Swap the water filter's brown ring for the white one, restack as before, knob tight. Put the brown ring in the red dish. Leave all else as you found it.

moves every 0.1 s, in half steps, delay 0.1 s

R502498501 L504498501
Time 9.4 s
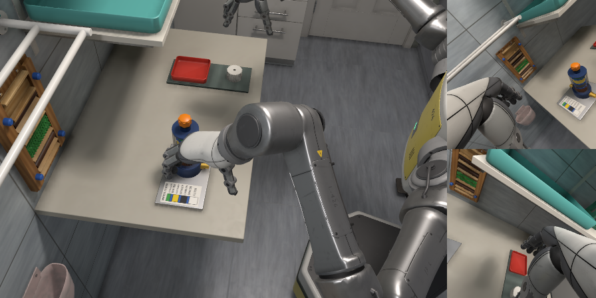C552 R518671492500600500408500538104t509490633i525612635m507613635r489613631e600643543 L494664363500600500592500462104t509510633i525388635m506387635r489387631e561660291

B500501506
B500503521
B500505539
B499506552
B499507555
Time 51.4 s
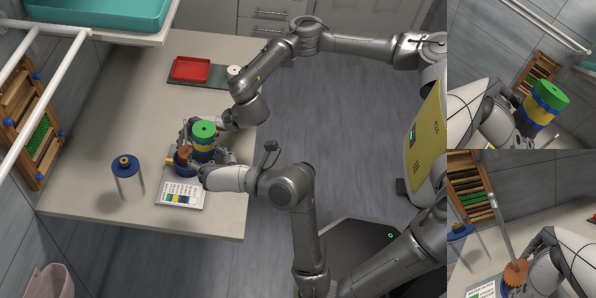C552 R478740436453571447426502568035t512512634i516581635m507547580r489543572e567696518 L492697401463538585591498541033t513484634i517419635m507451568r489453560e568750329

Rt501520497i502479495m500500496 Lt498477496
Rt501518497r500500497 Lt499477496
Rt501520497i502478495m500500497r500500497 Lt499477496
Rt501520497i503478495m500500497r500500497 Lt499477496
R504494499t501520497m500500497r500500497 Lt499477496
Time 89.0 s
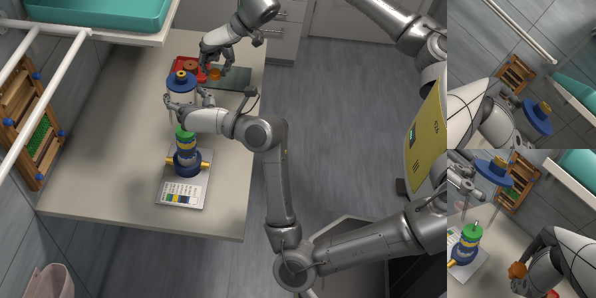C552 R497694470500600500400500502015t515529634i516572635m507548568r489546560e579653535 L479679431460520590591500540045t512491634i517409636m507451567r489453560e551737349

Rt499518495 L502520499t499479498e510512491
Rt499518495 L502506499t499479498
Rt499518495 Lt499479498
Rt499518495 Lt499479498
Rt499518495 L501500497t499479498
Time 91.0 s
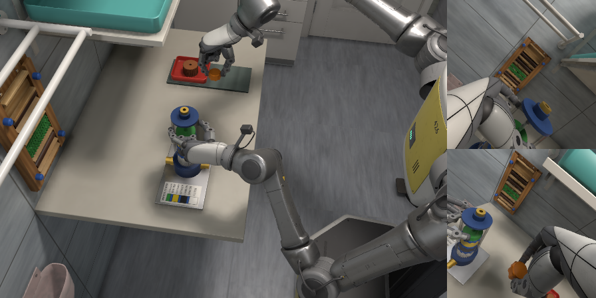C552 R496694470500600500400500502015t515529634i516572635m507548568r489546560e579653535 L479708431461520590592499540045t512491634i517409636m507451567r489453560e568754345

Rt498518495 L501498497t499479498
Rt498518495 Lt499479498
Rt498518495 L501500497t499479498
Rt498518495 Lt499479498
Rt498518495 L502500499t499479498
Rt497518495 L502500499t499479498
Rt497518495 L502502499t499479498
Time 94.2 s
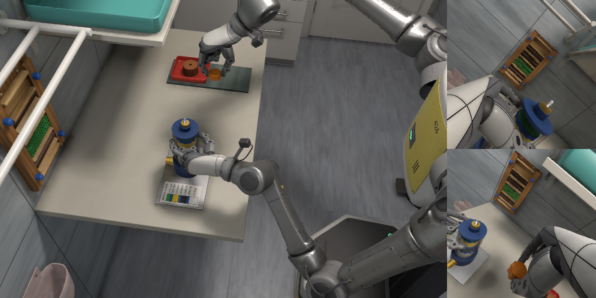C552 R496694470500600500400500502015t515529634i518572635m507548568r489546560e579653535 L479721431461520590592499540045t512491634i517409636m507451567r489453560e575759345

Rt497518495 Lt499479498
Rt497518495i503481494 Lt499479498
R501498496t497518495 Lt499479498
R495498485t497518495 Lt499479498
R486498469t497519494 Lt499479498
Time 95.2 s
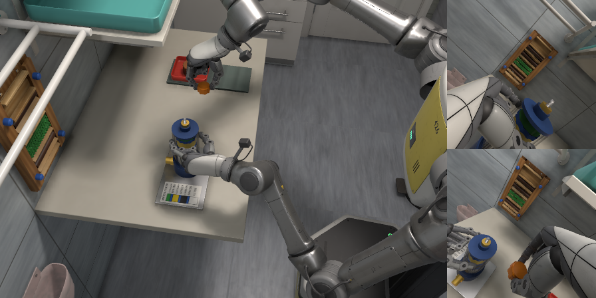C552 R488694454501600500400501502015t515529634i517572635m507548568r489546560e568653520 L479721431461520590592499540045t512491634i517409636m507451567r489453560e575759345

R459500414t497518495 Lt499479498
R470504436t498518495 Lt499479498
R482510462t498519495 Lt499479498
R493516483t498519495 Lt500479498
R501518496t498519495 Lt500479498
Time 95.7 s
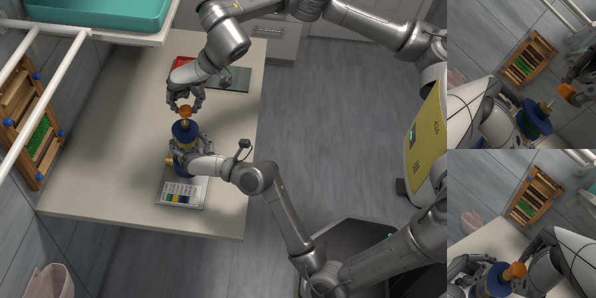C552 R478696435501600501400501502015t515529634i517572635m507548568r489546560e559653501 L479721431461520590592499540045t512491634i517409636m507451567r489453560e575759345

R503512501t498519494 Lt500479498
Rt498519494 Lt500479498
Rt498519494 Lt500479498
Rt498518495 Lt500479498
Rt498518495 Lt500479498
R503500501t498518495 Lt500479498
R503502501501500502500t498518495 Lt500479498
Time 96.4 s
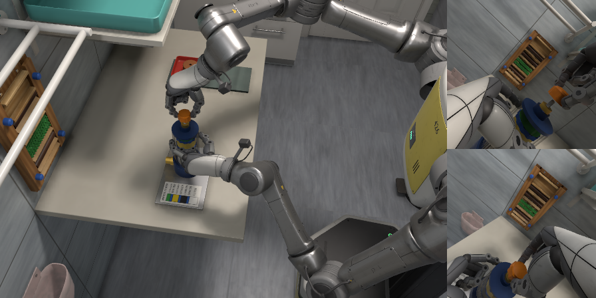C552 R478698434500600500400500502015t515529634i517572635m507548568r489546560e559655501 L479721431461520590592499540045t512491634i517409636m507451567r489453560e575759345

R503506501t498518495 Lt500479498
R502508499t498518495 Lt500479498
R502508499t498518495 Lt500479498
R502508499t498518495e497514499 Lt500479498
R502508499t499518495e497516499 Lt500479498
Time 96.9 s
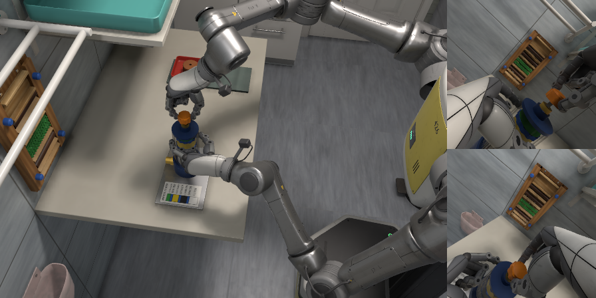C552 R477700435499600500400499502015t515529634i517572635m507548568r489546560e559655502 L479721431461520590592499540045t512491634i517409636m507451567r489453560e575759345

R502506499t499518495 Lt500479498
Rt499518495 Lt500479498
Rt499519495i502482494 Lt500479498
Rt499519495 Lt500479498
Rt499519495 Lt500479498
Rt499514496i501486496 Lt500479498
R504498501t500505499i501495499 Lt500479498
R504498501497500499500t500499500i500501500 Lt500479498
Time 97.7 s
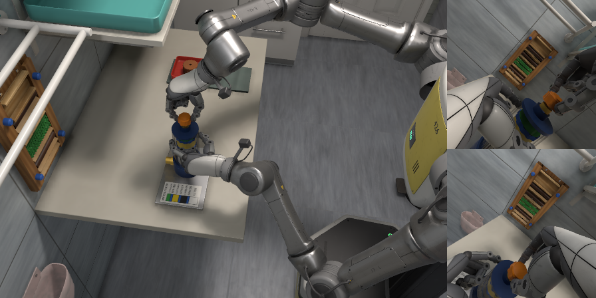C552 R477702435499600501400499502015t515528634i517572635m507548568r489546560e559657502 L479721431461520590592499540045t512491634i517409636m507451567r489453560e575759345

R506498500 Lt500479498
R506498500t500499500 Lt500479498
R508500500t500499500i501500500 Lt500479498
R511500501t500497500i501501500 Lt500479498
R515502508t499494500i500504500m500499504r500499503 Lt500479498
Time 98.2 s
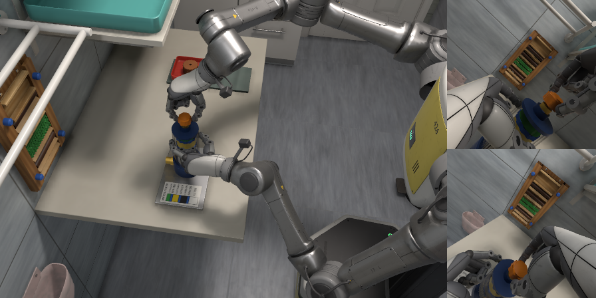C552 R478702435500600499400500502019t515527634i517577636m507548568r489546560e559657502 L479721431461520590592499540045t512491634i517409636m507451567r489453560e575759345

R519504515i499503499m500499507r500499506 Lt500479498
R524504522i499501499m500498508r500499506 Lt500479498
R529502525i499498499m499500507r500499506 Lt500479498
R534500515i500495499m499500505r500499505 Lt501479498
R537498503i500493500r500499504 Lt501479498
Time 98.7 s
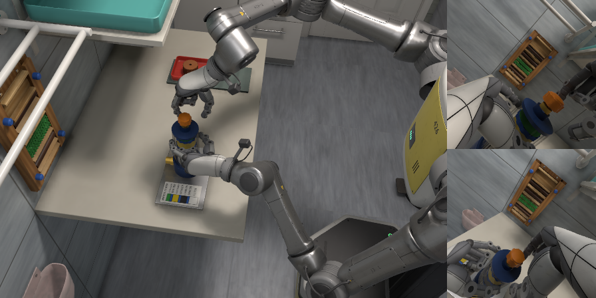C552 R484703439500600499400500502029t514521634i516586635m507547577r489544568e561657508 L479721431461520590592499540045t512491634i517409636m507451567r489453560e575759345

R534498487i501493500m500500502 Lt501479498
R530498474i501492500 Lt501479498
R520498462i502492500 Lt501479498
R507498454i502493500r500500501 Lt501479498
R489500457 Lt501480498
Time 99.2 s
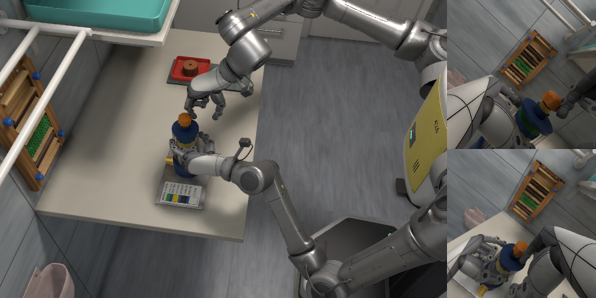C552 R490702435499600499400499503024t514521634i516575635m507546580r489544571e562656510 L479721431461521590592499540045t512491634i517409636m507451567r489453560e575759345

R477504467i501503501 Lt501480498
R468506485i501506501 Lt501480498
R466504498i500508501 Lt501479498
R469500514i499509501 Lt501479498
R474498525i498509501 Lt501479498
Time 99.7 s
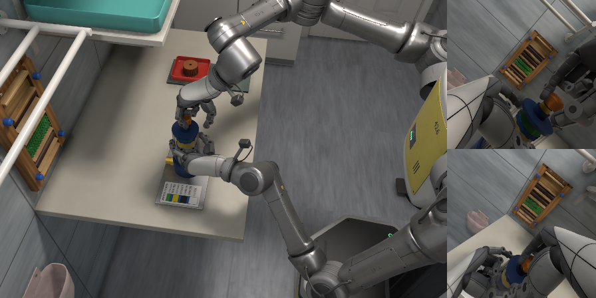C552 R484703429500600499400500502023t514521634i518574635m506547580r489544572e559656502 L479721431461520590592499540045t512491634i517409636m507451567r489453560e575759345

R483498539i498510501 Lt501479498
R495500545i498505500 Lt501479498
R512500538i498500499 Lt501478498
R525498528i498497499 Lt501479498
R533498513i499496499 Lt501479498
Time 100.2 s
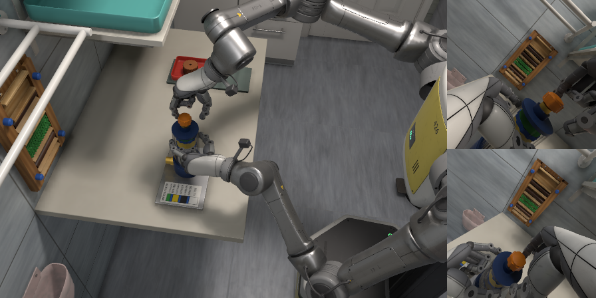C552 R482703438500600499400500502029t514521634i516586636m506547580r489544572e560657507 L479721431461520590592499540045t512491634i517409636m507451567r489453560e575759345

R534498502i500495500 Lt501479498
R532498488i501494500 Lt501479498
R530498476i501492500 Lt501479498
R520498464i502492500 Lt501479498
R507498454i502492500 Lt501479498
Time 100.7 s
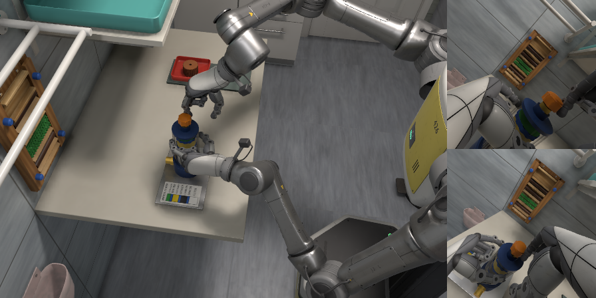C552 R490703438499600499400499504027t514521634i515582635m507547580r489544572e563656511 L479721431461520590592499540045t512491634i517409636m507451567r489453560e575759345

R488500456 Lt501480498
R475502468 Lt501479498
R468504485i501505501 Lt501479498
R466504498i500508501 Lt501479498
R467502515i499510501 Lt501479498
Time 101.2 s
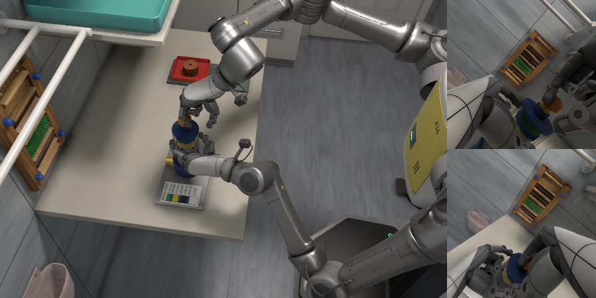C552 R485703429500600500400500502022t514521634i518572635m507547580r489544572e559656503 L479721431461520590592499540045t512491634i517409636m507451567r489453560e575759345

R472502525500502500500i498511501 Lt501479498
R483500539i498512501 Lt501479498
R497502545i498506500 Lt501479498i500519498
R514500538i498501499 Lt501479498
R525498528i498498500 Lt501479498
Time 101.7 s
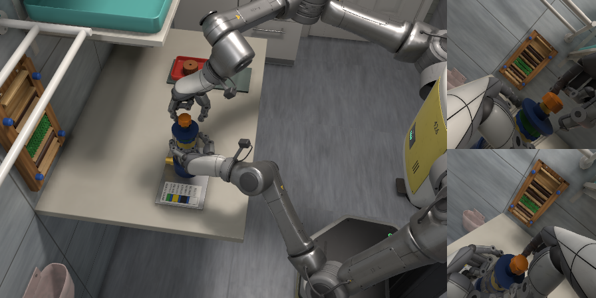C552 R481703436500600499400500502029t514521634i517587636m506547580r489544572e560657505 L479721431461520590592499540045t512491634i517409636m507451567r489453560e575759345

R531498513i499497500e510508526 Lt501479498
R534498502i500495500 Lt501479498
R532498488i501494500 Lt501479498
R530498476i502492500 Lt501479498
R520498464i502491500 Lt501479498
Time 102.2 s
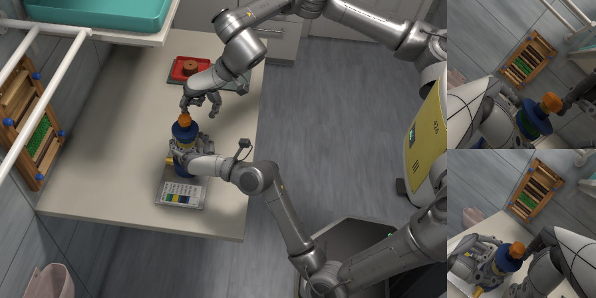C552 R488703439500600500400500504029t514521634i514587636m506547580r489544572e562657511 L479721431461520590592499540045t512491634i517409636m507451567r489453560e575759345

R508498453i503491499 Lt501479498
R489500453i502497500 Lt501480498
R475504466 L499500498t501480498
R467504483i500505501 Lt501479498
R466502498i500507501 Lt501479498
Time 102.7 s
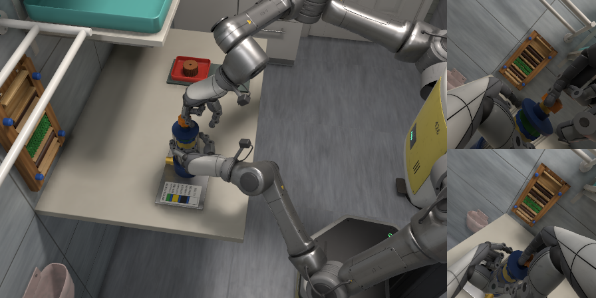C552 R487703430500600500400500503022t514521634i518573635m507547580r489544572e560656504 L479721431461520590592499540045t512491634i516409636m507451567r489453560e575759345

R467502515i499509501 Lt501479498
R472500525i498510501 Lt501479498
R485500538i498511501 Lt501479498
R497500545i498506500 Lt501479498i501519498
R514500538i498500499 Lt501479498
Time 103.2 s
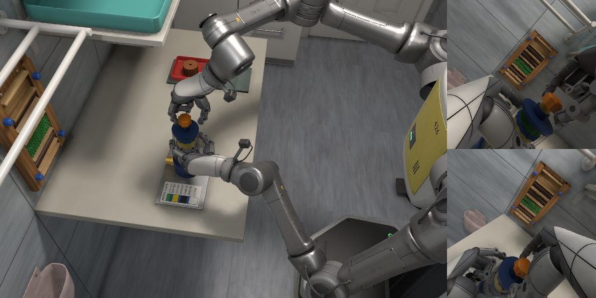C552 R481703434500600500400500502029t514521634i517586636m506547580r489544572e559657503 L479721431461520590592499540045t512491634i516409636m507451567r489453560e575759345

R525498528i498498499 Lt501479498
R531498513i499496500 Lt501479498
R534498502i500495500 Lt501479498
R534498487i500494500 Lt501479498
R530498476i501492500 Lt501479498
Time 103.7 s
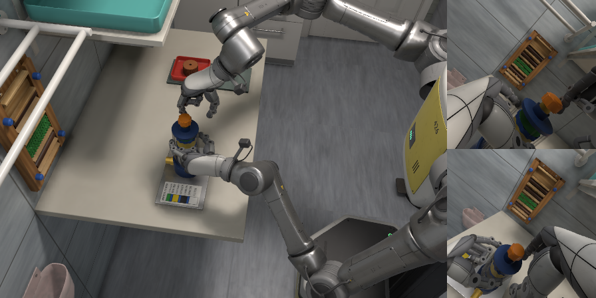C552 R487704439500600500400500503029t514521634i514587635m506547580r489544572e562657511 L479721431461520590592499540045t512491634i517409635m507451567r489453560e575759345

R518498465i502491500 Lt500479498
R507500454i502492500 Lt500479498
R490502455i502498500 Lt500480498
R475504466i501503500 Lt500480498
R468504485i501505500 Lt500479498
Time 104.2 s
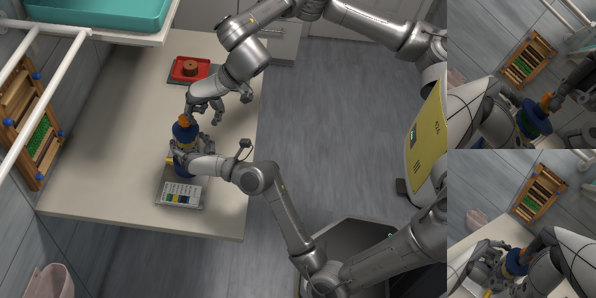C552 R489703431499600499400499503022t514521634i517573635m507547580r489544572e561656506 L479721431461520590592499540045t512491634i517409635m507451567r489453560e575759345

R466504498i500508501 Lt500479498
R469502514i499510501 Lt500479498
R470500524i498511501 Lt500479498
R472498530i497511501 Lt500479498
R474496529i497507501 Lt500479498
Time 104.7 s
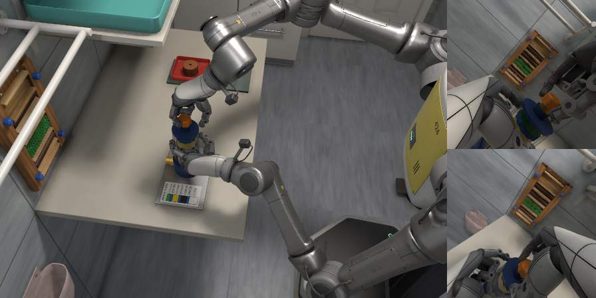C552 R481703431500600500400500502027t514521634i518582635m506547580r489544572e558657501 L479721431461520590592499540045t512491634i517409635m507451567r489453560e575759345

R486496515i498501500 Lt500479498
Ri500497500 Lt500479498
R502498499i501495500 Lt500479498
Lt500479498
R503498503i500498500 Lt500479498
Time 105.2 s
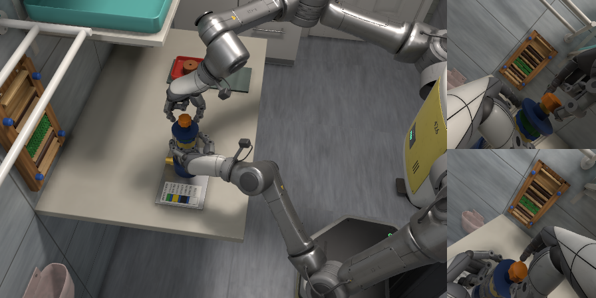C552 R478703434500600500400500503027t514521634i516582636m506547580r489544572e559657502 L479721431461520590592499540045t512491634i517409635m507451567r489453560e575759345

R513502508 Lt500479498
R526504515 Lt500479498
R530502522 Lt500479498
R530500522 Lt500479498
R533500513i500496499 Lt500479498
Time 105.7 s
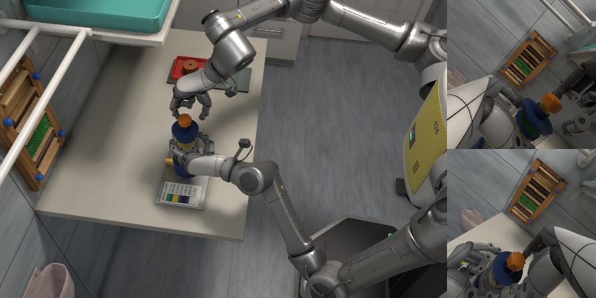C552 R482704438500600500400500503028t514521634i516584636m506547580r489544572e560657507 L479721431461520590592499540045t512491634i517409635m507451567r489453560e575759345

R536498501i501495499 Lt500479498
R534498487i501493499 Lt500479498
R530496476502498499500i502492500 Lt500479498
R518496465 Lt500479498
R507498456i502495500e484512469 Lt500479498
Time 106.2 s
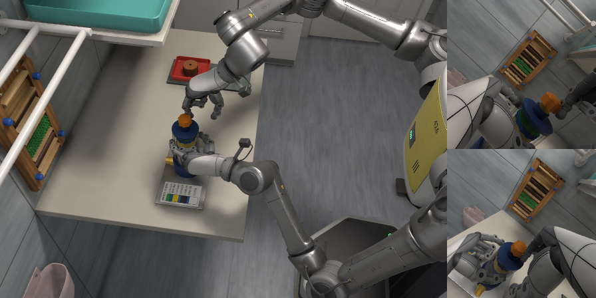C552 R490704438499600500400499503025t514521634i515579635m507546580r489544572e562656511 L479721431461520590592499540045t512491634i517409635m507451567r489453560e575759345

R489500457i502500500e482514464 Lt500479498
R475504468i501503500 Lt500479498
R467504483i501506501 Lt500479498
R466504498i500508501 Lt500479498
R469502514i499510502 Lt500479498
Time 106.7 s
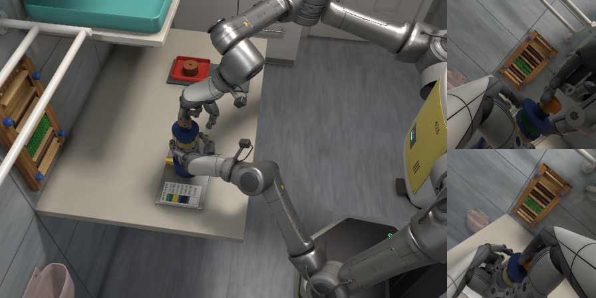C552 R485704429500600500400500502022t514521634i518573634m506547580r489544572e559657503 L479721431461520590592499540045t512491634i517409635m507451567r489453560e575759345

R472500525i498510501 Lt500479498
R481500539i498511501 Lt500479498
R492500549i496507500 Lt500479498
R509498541 Lt500479498
R524496530i499497500 Lt500479498
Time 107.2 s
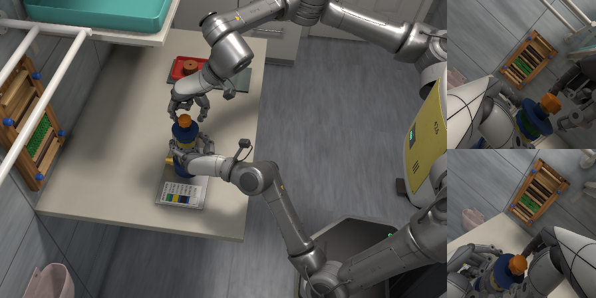C552 R480704437500600500400500502029t514521634i516586636m506547580r489544572e559658505 L479721431461520590592499540045t512491634i517409635m507451567r489453560e575759345

R536498516i501495500 Lt500479498
R541498504i501495500 Lt500479498
R538498488 Lt500479498
R531498473 Lt500479498
R519500461i501497499 Lt499479498
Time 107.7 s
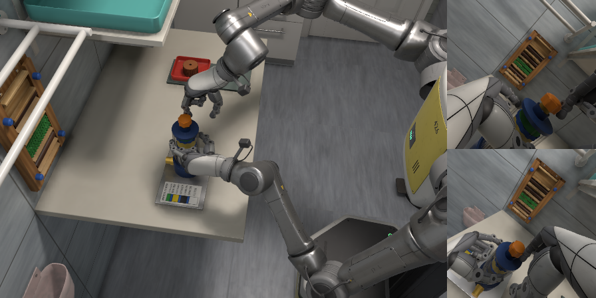C552 R489704439499600500400499503027t514521634i515582636m506547580r489544572e563657512 L479721431461520590592499540045t512491634i517409635m507451567r489453560e575759345

R506500452 Lt499479498
R488502454i502501500 Lt499480498
R472504465i501503501 Lt499480498
R463504482i500505501 Lt499480498
R461502497i499505501 Lt499479498
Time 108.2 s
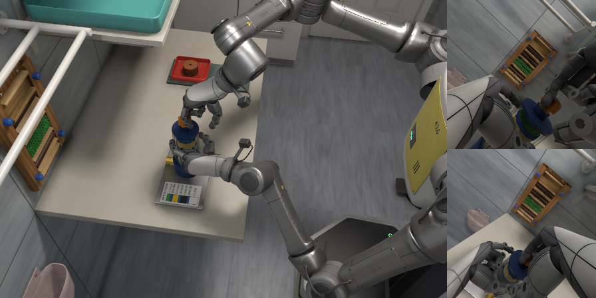C552 R487704429500600501400500502025t514521634i517578635m507547580r489544572e559656504 L479721431461520590592499540045t512491634i517409635m507451567r489453560e575759345

R464498513i499504501 Lt499479498
R470496526 Lt499479498
R477496528i499503500 Lt499479498
R482494524i499501500 Lt499479498
R492494513i500499499 Lt499479498
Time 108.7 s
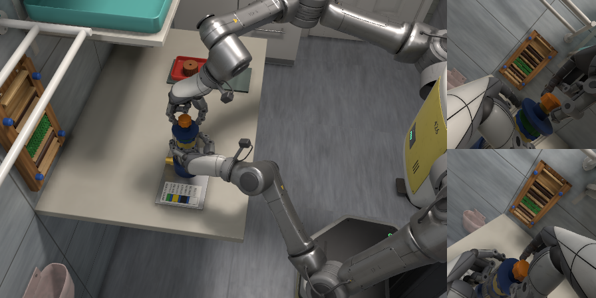C552 R479704433500600500400500502027t514521634i516583636m506547580r489544572e558658501 L479721431461520590592499540045t512491634i517409635m507451567r489453560e575759345

R497496505 Lt499479498
Ri500498500 Lt499479498
Lt499479498i502519498
Rt500501500 Lt499479498
R504500499500490500500t501504501i500496500 Lt499479498
R504500499498482501500t501507501i500492500 Lt499479498
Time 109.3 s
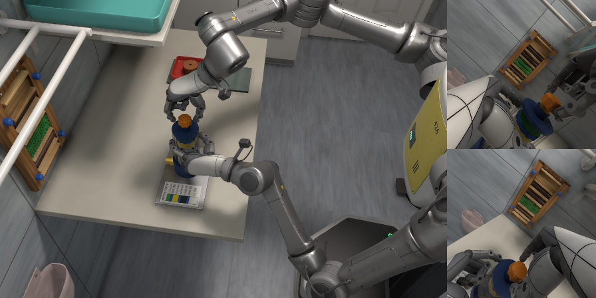C552 R478703435500600500400500502026t514522634i516581636m506547580r489544572e558658502 L479721431461520590592499540045t512491634i518409635m507451567r489453560e575759345

Rt502510500i500490499 Lt499479498
R502498499500496500500t501505500i500494500 Lt499479498
Rt500500499 Lt499479498
Rt501510498i501490498m500500499r500500499 Lt499479498
Rt502520494i503480494m500500497r500500497 Lt499479498
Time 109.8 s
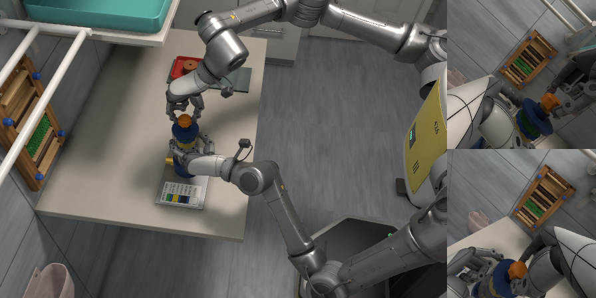C552 R478704435500600500400500494016t515528634i516573636m507547580r489544571e559659503 L479721431461520590592499540045t512491634i518409635m507451567r489453560e575759345

R502498499500504500500t503528491i504473490m500500496 Lt499479498
R502498499500532500500t503527491r500500497 Lt499479498
R502498499500560500500t503527491m500500497r500500497 Lt499479498
R503498497500574500500t503527491m500500497r500500497 Lt500479498
R503496497500580500500t503528491m500500497r500500497 Lt500479498
R502496499503580501500t503527491m500500497r500501497 Lt500479498
